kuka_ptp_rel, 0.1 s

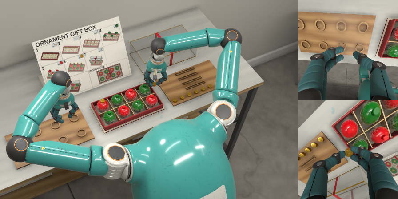R joints 139 70 -96 115 112 -80 12, 454 -142 107, 1 1 -100, 52 85 1, 11, tips 0 -15 145, 12 14 146, -12 12 146. L joints 118 95 -70 120 -72 97 -36, 430 300 133, 1 4 -100, 0 -100 -4, 23, tips 0 21 145, 12 -19 146, -12 -19 147. Torso joints 361. Base. Camera -585 524 1543, 53 -33 -79, -47 -88 5

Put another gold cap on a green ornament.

R: PTP_REL {A1 -0.14, A2 -3.74, A3 0.93, A4 -2.94, A5 0.49, A6 0.05, A7 -2.95}
R: GRIP(0.0)
